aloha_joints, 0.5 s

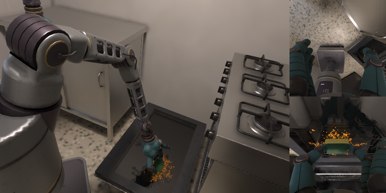R joints 48 95 -35 74 35 -4 -28, 145 -732 218, -27 -27 -92, 72 -70 0, 74, tips 0 -55 232, 37 158 212, 0 47 235, -37 160 211. L joints -38 52 -15 95 -8 44 124, 640 -127 852, 0 0 -100, 0 -100 0, 202, tips 0 120 232, 37 -117 234, 0 -117 234, -37 -117 234. Torso joints 18. Camera -567 -277 1386, 74 -32 -58, -34 -94 8
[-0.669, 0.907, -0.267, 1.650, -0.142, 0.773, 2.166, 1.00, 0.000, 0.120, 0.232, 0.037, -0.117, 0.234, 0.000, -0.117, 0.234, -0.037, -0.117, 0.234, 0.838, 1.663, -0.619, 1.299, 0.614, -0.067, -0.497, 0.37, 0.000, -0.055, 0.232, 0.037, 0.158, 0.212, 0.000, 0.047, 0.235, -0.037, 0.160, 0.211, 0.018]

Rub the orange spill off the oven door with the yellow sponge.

[-0.669, 0.906, -0.267, 1.649, -0.142, 0.774, 2.166, 1.00, 0.000, 0.120, 0.232, 0.037, -0.117, 0.234, 0.000, -0.117, 0.234, -0.037, -0.117, 0.234, 0.836, 1.640, -0.537, 1.412, 0.640, -0.189, -0.552, 0.29, 0.000, -0.052, 0.231, 0.037, 0.162, 0.208, 0.000, 0.041, 0.234, -0.037, 0.162, 0.208, 0.017]
